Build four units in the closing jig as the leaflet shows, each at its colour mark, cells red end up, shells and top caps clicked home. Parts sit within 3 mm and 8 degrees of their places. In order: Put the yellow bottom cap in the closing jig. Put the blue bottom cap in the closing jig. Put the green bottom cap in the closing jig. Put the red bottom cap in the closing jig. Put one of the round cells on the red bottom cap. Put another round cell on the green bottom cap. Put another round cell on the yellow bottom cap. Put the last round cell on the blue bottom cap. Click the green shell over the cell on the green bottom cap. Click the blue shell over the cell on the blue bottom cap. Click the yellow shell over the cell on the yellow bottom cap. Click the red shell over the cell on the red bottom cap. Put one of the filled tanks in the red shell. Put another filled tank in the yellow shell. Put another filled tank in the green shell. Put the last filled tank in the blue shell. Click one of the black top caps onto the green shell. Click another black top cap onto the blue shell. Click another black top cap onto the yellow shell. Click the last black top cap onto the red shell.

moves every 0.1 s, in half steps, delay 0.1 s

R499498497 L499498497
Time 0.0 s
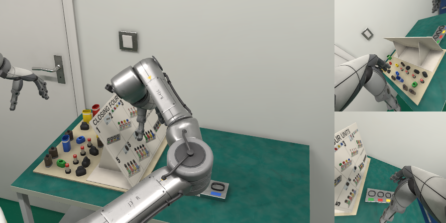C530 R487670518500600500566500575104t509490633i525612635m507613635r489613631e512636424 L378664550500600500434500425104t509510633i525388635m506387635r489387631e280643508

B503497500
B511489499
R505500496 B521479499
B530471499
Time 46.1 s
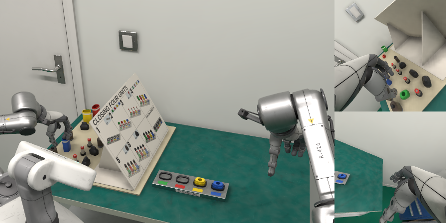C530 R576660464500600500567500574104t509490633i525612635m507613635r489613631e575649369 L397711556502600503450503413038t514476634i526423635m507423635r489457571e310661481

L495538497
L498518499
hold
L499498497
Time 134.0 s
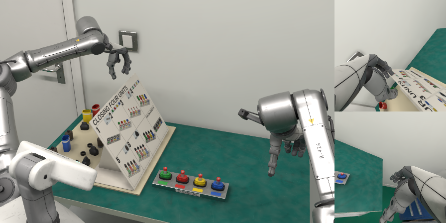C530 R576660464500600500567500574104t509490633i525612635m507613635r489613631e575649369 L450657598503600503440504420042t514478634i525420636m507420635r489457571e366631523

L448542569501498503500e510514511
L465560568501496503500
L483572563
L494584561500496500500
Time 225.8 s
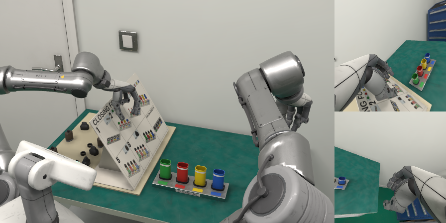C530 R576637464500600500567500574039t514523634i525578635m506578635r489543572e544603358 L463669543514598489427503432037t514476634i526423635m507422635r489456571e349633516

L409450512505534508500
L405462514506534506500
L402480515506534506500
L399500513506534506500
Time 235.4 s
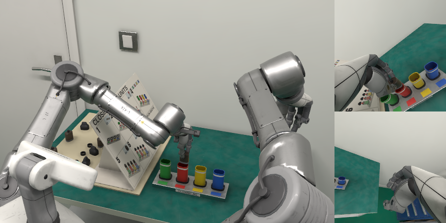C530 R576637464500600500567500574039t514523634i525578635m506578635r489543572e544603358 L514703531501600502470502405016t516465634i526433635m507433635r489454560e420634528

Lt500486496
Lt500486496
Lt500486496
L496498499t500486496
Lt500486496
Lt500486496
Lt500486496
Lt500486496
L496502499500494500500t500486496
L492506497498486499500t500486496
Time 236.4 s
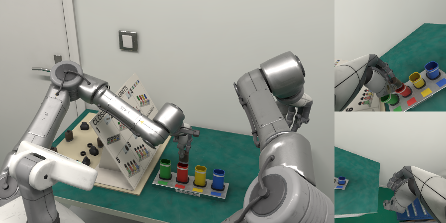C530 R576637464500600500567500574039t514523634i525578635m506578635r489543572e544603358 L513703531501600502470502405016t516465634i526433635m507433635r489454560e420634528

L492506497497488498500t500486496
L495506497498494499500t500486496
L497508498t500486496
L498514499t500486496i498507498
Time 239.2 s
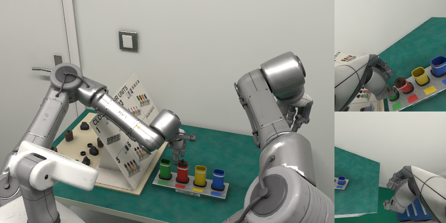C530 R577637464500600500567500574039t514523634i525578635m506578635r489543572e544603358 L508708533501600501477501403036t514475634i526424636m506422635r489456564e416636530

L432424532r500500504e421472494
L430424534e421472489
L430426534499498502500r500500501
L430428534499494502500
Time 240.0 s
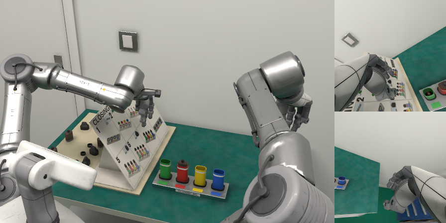C530 R576637464500600500567500574039t514523634i525578635m506578635r489543572e544603358 L478677548502600501485501401037t514476634i526423636m506423635r489457571e382627526

L422436540501478503500
L421442541502476501500
L418450545502476501500
L416462548501476503500
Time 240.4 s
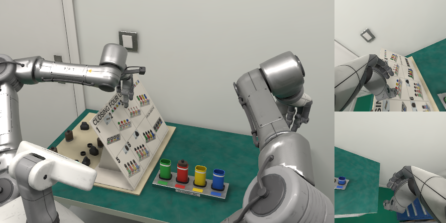C530 R576637464500600500567500574039t514523634i525578635m506578635r489543572e544603358 L461664557502600500501500400037t514476634i526423636m506423635r489457571e371626522

L414478551501474503500
L414496551501474503500e466514494
L414514551501474503500e466518494
L415532550501472503500e466524497
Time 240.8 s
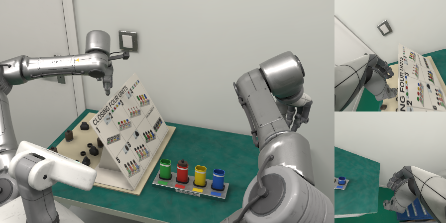C530 R576637464500600500567500574039t514523634i525578635m506578635r489543572e544603358 L443659569501600500519500402037t514476634i526423636m506423635r489457571e362629521

L419550548502470501500
L427562543502472501500
L432568539502472501500
L437570535502474501500
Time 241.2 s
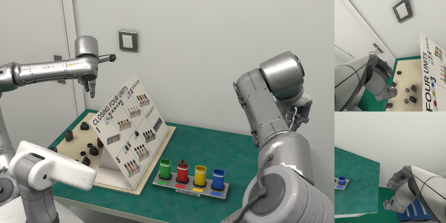C530 R576637464500600500567500574039t514523634i525578635m506578635r489543572e544603358 L425669580500600500539500408037t514476634i526423636m506423635r489457571e353636520

L439574532502474501500
L440576530499474502500
L442578531499476502500
L444580531502478501500
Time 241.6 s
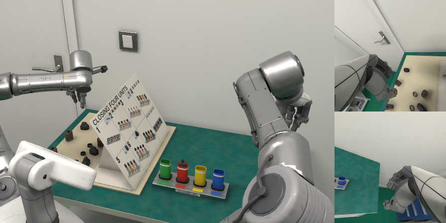C530 R576637464500600500567500574039t514523634i525578635m506578635r489543572e544603358 L411686588500600499557500418037t514476634i526423636m506423635r489457571e348642520

L444584528502478501500e493516503
L447582527502480501500e496512502
L451574523503484499500
L461562520501488498500
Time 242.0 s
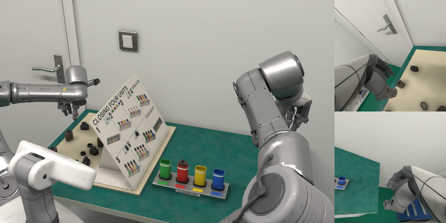C530 R576637464500600500567500574039t514523634i525578635m506578635r489543572e544603358 L399705595499600499570500428037t514476634i526423636m506423635r489457571e346646521

L474546511500492500500
L487528506502494501500
L494512501
hold
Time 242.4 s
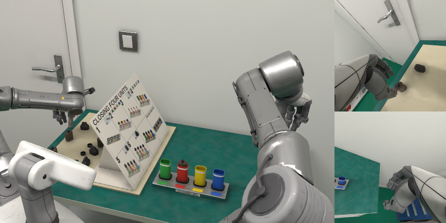C530 R576637465500600500567500574039t514523634i525578635m506578635r489543572e544603358 L393716598499600499575500434037t514476634i526423636m506423635r489457571e346648521

hold
hold
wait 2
L502496497
L503496495
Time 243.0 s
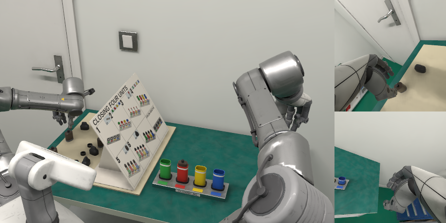C530 R576637464500600500567500574039t514523634i525578635m506578635r489543572e544603358 L392716599499600500575500434037t514476634i526423636m506423635r489457571e346649521

hold
hold
hold
L501522496500502500500
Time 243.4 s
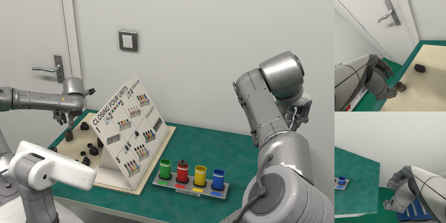C530 R576637464500600500567500574039t514523634i525578635m506578635r489543572e544603358 L393716598499600500575500434037t514476634i526423636m506423635r489457571e346649522

L502544497500506500500
L502544497501506498500
L502532497501504498500
L501516496
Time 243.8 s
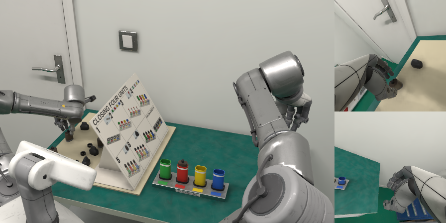C530 R576637465500600500567500574039t514523634i525578635m506578635r489543572e544603358 L393725598500600500573500431037t514476634i526423636m506423635r489457571e347650522

hold
hold
hold
Lt501496500i500504500m500503500
L501498498t501495500i500506500m500505500
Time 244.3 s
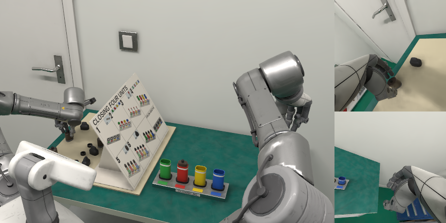C530 R576637464500600500567500574039t514523634i525578635m506578635r489543572e544603358 L393726598500600500572500431037t514476634i526423636m506423635r489457571e347651522

Lt501495500m500505500
Lt501496500i500506500m500505500
Lt501496500i500506500m500505500
Lt501496500i500506500m500505500
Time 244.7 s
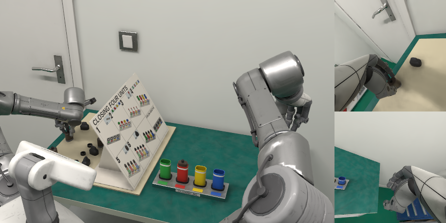C530 R576637464500600500567500574039t514523634i525578635m506578635r489543572e544603358 L393726598500600500572500431024t515470634i526431636m506429635r489457571e347651523

Lt501496500i500506500m500505500
Lt500501500i500501500m500505500
Lt500498499i499503499m500501499
Lt501492498i499504499m500502499r500500499
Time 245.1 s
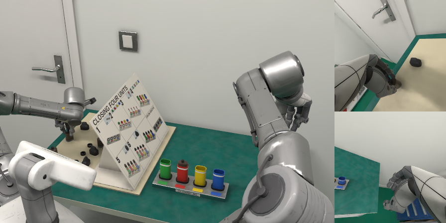C530 R576637464500600500567500574039t514523634i525578635m506578635r489543572e544603358 L393726598500600500572500431019t515469635i526434636m506434636r489457571e347651523

L501494496500502500500t502486496i499506498m500503498r500500497
L507476493500504500500t501486496i499507498m500505498
L515452491500506500500t501487497i499508498r500500497
L529430485500508500500t501487497i499508497m500506498r500500497
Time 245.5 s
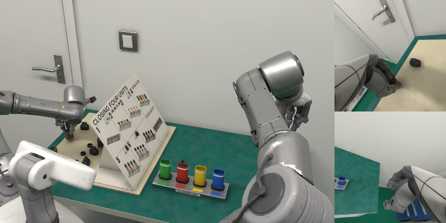C530 R576637465500600500567500574039t514523634i525578635m506578635r489543572e544603358 L394723598500600500571500430016t516467634i526434636m507434635r489457568e346650522

L539416480500510500500t501487497i498509497r500500497e508480498
L546408477500514500500t501486496m500506497r500500497e513474499
L551404476500516500500t501485496r500499497
L551406476500516500500t501485495r500499497
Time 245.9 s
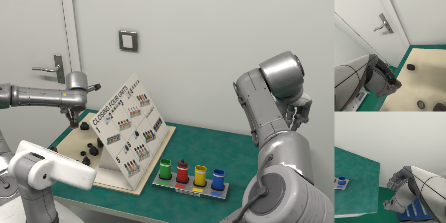C530 R576637464500600500567500574039t514523634i525578635m506578635r489543572e544603358 L403705594500600500564500424016t516467634i526435636m507434635r489457564e346646521

L550408475499516502500t501485496
L550408475499518502500t501486496r500499498
L552410474500518500500t501486496
L555410474500518500500t501486496r500499499e532466502
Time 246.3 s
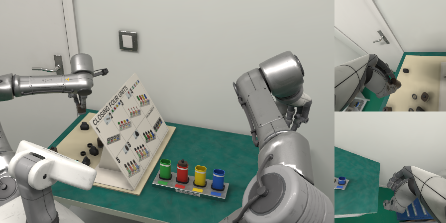C530 R576637464500600500567500574039t514523634i525578635m506578635r489543572e544603358 L414685589500600500554500416016t516467634i526435636m507434635r489455561e350642521

L555408474500520500500t501486496r500498499
L558410473500520500500t501486496
L559416472500520500500t501486496
L562420471500520500500t501486496
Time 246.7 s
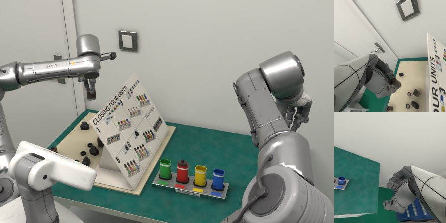C530 R576637464500600500567500574039t514523634i525578635m506578635r489543572e544603358 L427666583500600501541500409016t516467634i526435636m507434635r489453560e356635521

L568424468500522500500t501486496m499506498
L579442463500522500500t501486496e554462502
L586462460502520501500t501486496e555464500
L588496457502520501500t501486496e552478505
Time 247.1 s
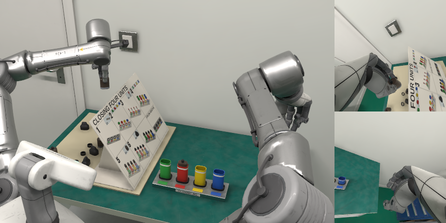C530 R576637464500600500567500574039t514523634i525578635m506578635r489543572e544603358 L443652576500600501525501403016t516467634i526435636m506434635r489453560e366627521

L587526454501522498500t501486496e544492509
L584546455499522497500t501486496e540498512
L576550456499520497500t501486496
L575552454501520498500t501486496
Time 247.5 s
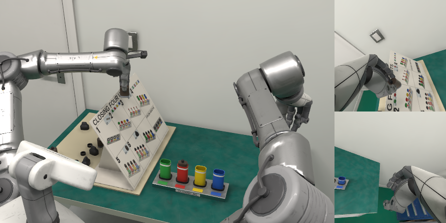C530 R576637464500600500567500574039t514523634i525578635m506578635r489543572e544603358 L462658567500600501509501400016t516467634i525435636m506434635r489453560e376624523

L575552454501520498500t501486496i499509497
L577554452498518499500t500486496
L579552451498518499500t500486496e558502509
L580550450501518498500t500486496e561500506
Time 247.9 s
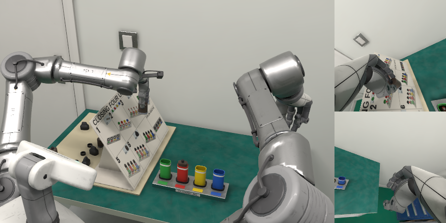C530 R576637464500600500567500574039t514523634i525578635m506578635r489543572e544603358 L479670557500600501495501400016t516467634i526435636m506434635r489453560e386625525

L577548448501518498500t500486496
L576548449499518497500t500486496
L578550450499516497500t500486496
L578550450500514500500t500486496e575512501
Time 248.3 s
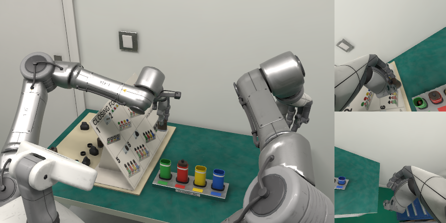C530 R576637464500600500567500574039t514523634i525578635m506578635r489543572e544603358 L497681546500600502482502402016t516467634i526435636m506434635r489453560e400626527

L577546452500514500500t500486496e576510497
L576546449499514497500t500486496
L575546451499512497500t500486496
L571546453t500486496
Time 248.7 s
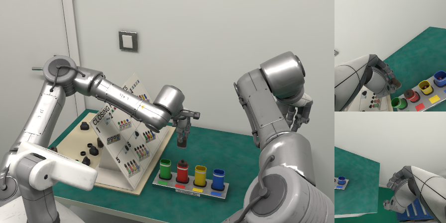C530 R576637464500600500567500574039t514523634i525578635m506578635r489543572e544603358 L514692535500600502471501404016t516467634i526435636m506434635r489453560e416628526

L566542457t500486496
L550532468t500486496e559516486
L529524478t500486496
L512512489t500486496
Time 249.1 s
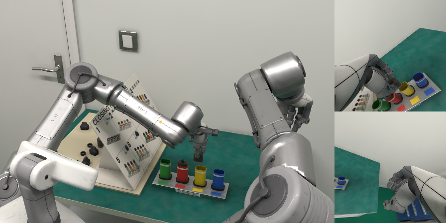C530 R577637464500600500567500574039t514523634i525578635m506578635r489543572e544603358 L527701527500600501470501405016t516467634i526435636m506434635r489453560e432633524

L503506495t500486496
L501502498t500486496
Lt500486496
Lt500486496
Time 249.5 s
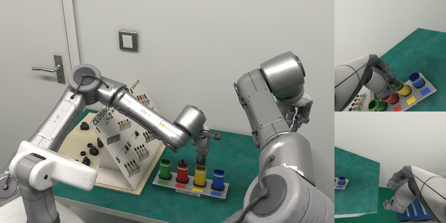C530 R576637464500600500567500574039t514523634i525578635m506578635r489543572e544603358 L529702526501600501470502405016t516467634i526435636m506434635r489453560e435634523

Lt500486496
Lt500486496
Lt500486496
Lt500486496
Lt500486496
L494498501t500486496
Lt500486496
Lt500486496
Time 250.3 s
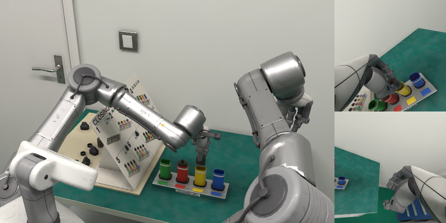C530 R577637464500600500567500574039t514523634i525578635m506578635r489543572e544603358 L529702526501600501470502405016t516467634i526435636m506434635r489453560e435634523

L497500501t500486496
Lt500486496
Lt500486496m500505498
L497502501497498498500t500486496
